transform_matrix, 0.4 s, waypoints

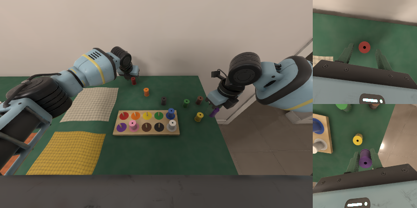R 455 -243 103, 1 0 -100, 41 -91 0, 30. L 743 152 47, 41 -4 -91, -12 -99 0, 61. Base. Head 0 52. Camera 198 0 479, 62 0 -79, 0 -100 0
right matrix: 0.913 0.408 0.009 0.455 0.408 -0.913 0.000 -0.243 0.008 0.003 -1.000 0.103; gripper: 0.030
left matrix: 0.906 -0.116 0.407 0.743 -0.108 -0.993 -0.043 0.152 0.409 -0.005 -0.912 0.047; gripper: 0.061
base: 0.000 0.000 0.000
head: 0.001 0.906

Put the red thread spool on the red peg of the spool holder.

right matrix: 0.913 0.408 0.010 0.455 0.408 -0.913 0.001 -0.243 0.010 0.003 -1.000 0.102; gripper: 0.028
left matrix: 0.904 -0.115 0.412 0.757 -0.107 -0.993 -0.043 0.151 0.414 -0.005 -0.910 0.015
